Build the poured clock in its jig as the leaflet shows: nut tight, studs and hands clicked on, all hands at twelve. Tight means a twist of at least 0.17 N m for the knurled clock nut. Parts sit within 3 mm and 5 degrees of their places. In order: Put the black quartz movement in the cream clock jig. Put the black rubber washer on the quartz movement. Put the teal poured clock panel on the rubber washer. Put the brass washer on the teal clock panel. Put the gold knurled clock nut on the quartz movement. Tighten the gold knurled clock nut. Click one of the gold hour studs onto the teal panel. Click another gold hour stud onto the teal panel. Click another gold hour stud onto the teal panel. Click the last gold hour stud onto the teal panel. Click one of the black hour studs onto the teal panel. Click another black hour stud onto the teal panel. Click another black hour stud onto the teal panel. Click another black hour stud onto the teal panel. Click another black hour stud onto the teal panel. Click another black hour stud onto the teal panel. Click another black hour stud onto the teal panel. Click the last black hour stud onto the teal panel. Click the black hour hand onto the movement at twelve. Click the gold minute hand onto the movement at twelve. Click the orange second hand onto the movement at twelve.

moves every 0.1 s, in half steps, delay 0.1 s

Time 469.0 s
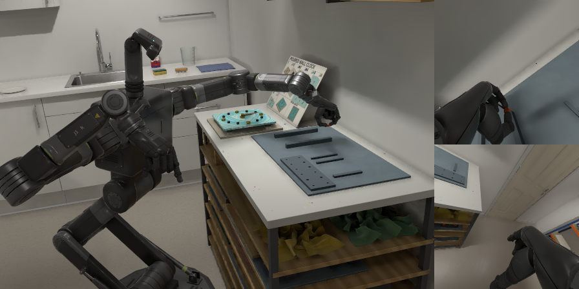C520 R458610500500600501592500462065t515491624i515599626m507544574r490540566l479539560e373598478 L600636652507600502403507475003t518467607i519443608m507455563r490457556l478459551e514594698

B490498550
B492499537
B495500525
B498500511
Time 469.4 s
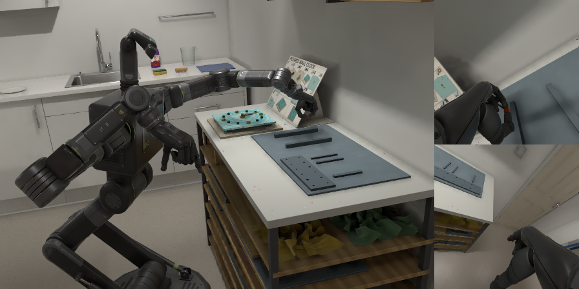C520 R470610510500600501597500477065t515491624i515599626m507544574r490540566l479539560e390598474 L586635682506600503409507460003t518467607i519443608m507455563r490457556l478459551e493594715

hold
hold
hold
hold
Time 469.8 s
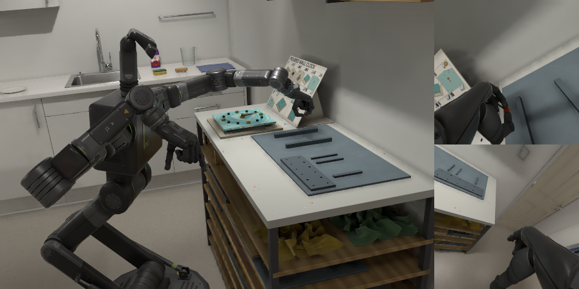C520 R471610511500600501598500478065t515491624i515599626m507544574r490540566l479539560e391598474 L585636684506600503409507459003t518467607i519443608m507455563r490457556l478459551e493594716

hold
L482498512500506500500
L464498526500512500500
L442498543500520500500
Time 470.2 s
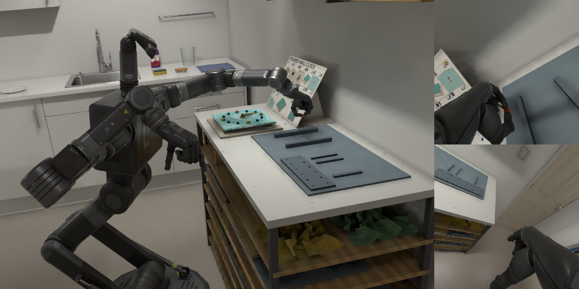C520 R471610511500600501598500478065t515491624i515599626m507544574r490540566l479539560e391598474 L583636686506600503408507461003t518467607i519443608m507455563r490457556l478459551e492595717

L423496555497528499500
L412496562498532501500
L408498567498532501500
L406498568498534501500
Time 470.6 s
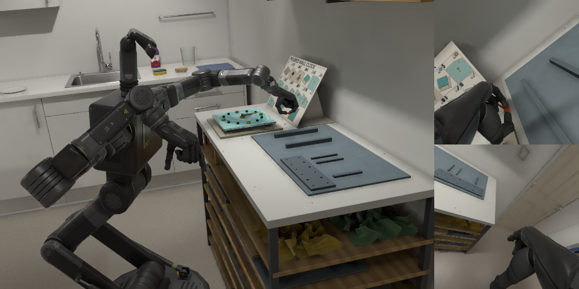C520 R471610511500600501598500478065t515491624i515599626m507544574r490540566l479539560e391598474 L565635699507600501402507483003t518467607i519443608m507455563r490457556l478459551e470598735

L407498565498534501500
L407496565498534501500
L408498567498534501500
L408498567498534501500e393520522
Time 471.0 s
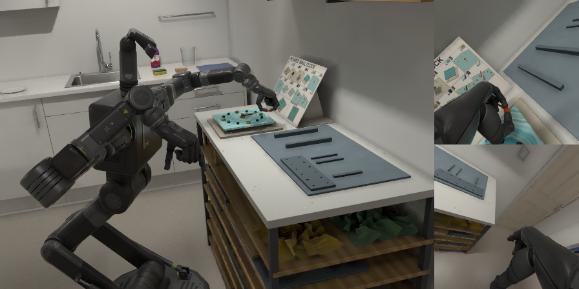C520 R471610511500600501598500478065t515491624i515599626m507544574r490540566l479539560e391598474 L547635711507600499400507504003t518467607i519443608m507455563r490457556l478459551e452600743

L409498566498534501500e401524512
L411498565498532501500e410524504
L418498561499530503500e423520500
L435504547499524503500
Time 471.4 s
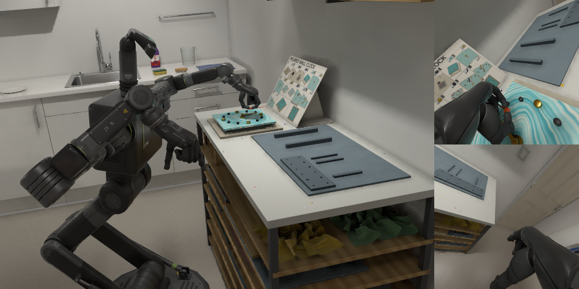C520 R471610511500600501598500478065t515491624i515599626m507544574r490540566l479539560e391598474 L528635725506600497404507528003t518467607i519443608m507455563r490457556l478459551e430605746

L456508531498518501500
L478512517499510503500
L496510505
L502510499
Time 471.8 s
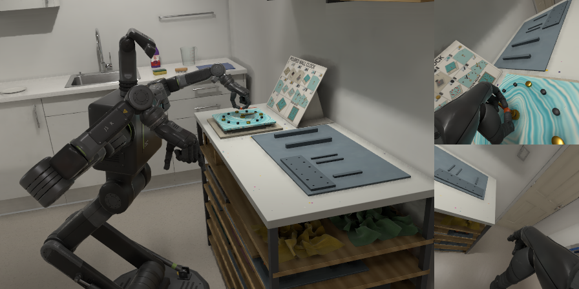C520 R470610511500600501598500478065t515491624i515599626m507544574r490540566l479539560e391598474 L520637731505600496408506538003t518467607i519443608m507455563r490457556l478459551e421607745

L503508498
L502504499
hold
hold
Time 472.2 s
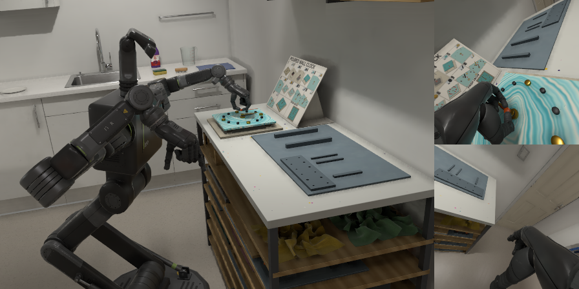C520 R470610511500600501598500478065t515491624i515599626m507544574r490540566l479539560e391598474 L520638731505600496408506538003t518467607i519443608m507455563r490457556l478459551e421607745

hold
Lt500494497l500499500
L503500498
L505500497
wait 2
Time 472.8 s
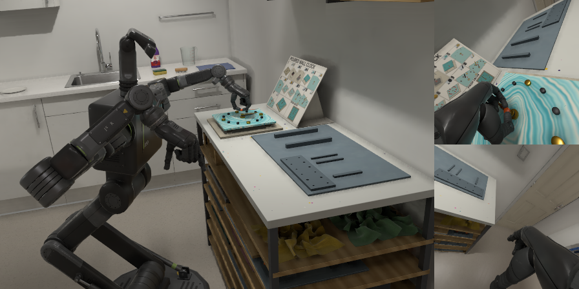C520 R470610511500600501598500478065t515491624i515599626m507544574r490540566l479539560e391598474 L520639731505600496408506538003t517467607i519443608m507455563r490457556l478458551e421607745

hold
L502504499501496497500
L502510499500492496500
L500510500501492497500
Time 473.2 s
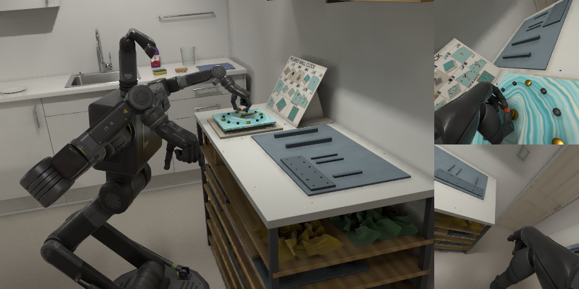C520 R471610511500600501598500478065t515491624i515599626m507544574r490540566l479539560e391598474 L520639731506600496407507536003t517467607i519443608m507455563r490457556l478458551e421607745

L500508500500496500500
hold
L501504497
L502502499
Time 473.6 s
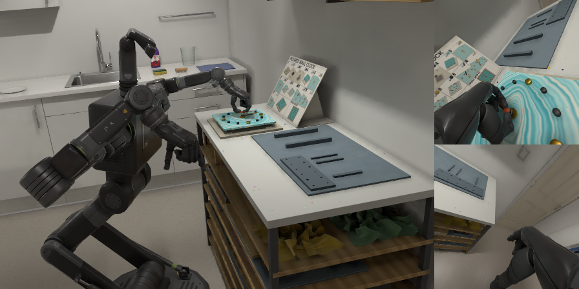C520 R470610511500600501598500478065t515491624i515599626m507544574r490540566l479539560e391598474 L520641731507600496406508534003t517467607i519443608m507455563r490457556l478458551e419607745

L503502498
hold
L502500499
L502500499
hold
L502500499
